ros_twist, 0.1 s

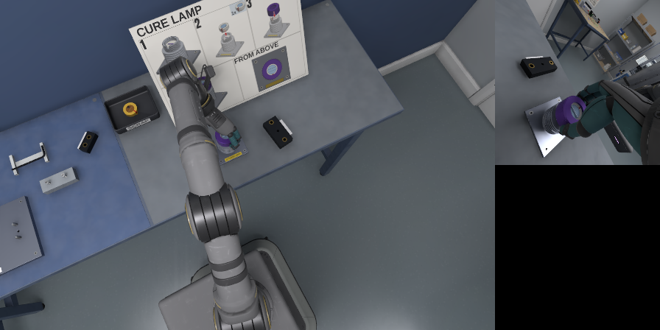R 458 -158 79, 0 0 -100, -93 -36 0, 48, tips 13 8 105, 18 70 106, 3 69 106. Base. Camera 136 -56 904, 26 -13 -96, -47 -88 0

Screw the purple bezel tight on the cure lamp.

twist: {linear: {x: 0.002, y: -0.004, z: 0.001}, angular: {x: 0.00, y: 0.00, z: 1.69}}
gripper: {position: 0.051}
thumb: {thumb_x: 0.001, thumb_y: -0.015, thumb_z: 0.001}
index: {index_x: 0.000, index_y: 0.000, index_z: 0.000}
middle: {middle_x: 0.000, middle_y: 0.000, middle_z: 0.000}
cmd_vel: {linear: {x: 0.000, y: 0.000}, angular: {z: 0.00}}
